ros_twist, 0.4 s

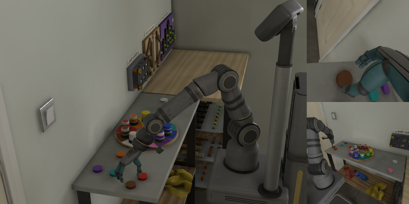R 443 303 46, 0 0 -100, 76 65 0, 53, tips 13 7 104, 17 73 105, 4 72 105. Base. Camera -4 1459 952, 26 -86 -44, -96 -27 -4

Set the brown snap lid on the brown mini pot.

twist: {linear: {x: -0.001, y: -0.004, z: -0.064}, angular: {x: 0.00, y: 0.00, z: 0.00}}
gripper: {position: 0.053}
thumb: {thumb_x: 0.000, thumb_y: 0.000, thumb_z: 0.000}
index: {index_x: 0.000, index_y: 0.000, index_z: 0.000}
middle: {middle_x: 0.000, middle_y: 0.000, middle_z: 0.000}
cmd_vel: {linear: {x: 0.000, y: 0.000}, angular: {z: 0.000}}
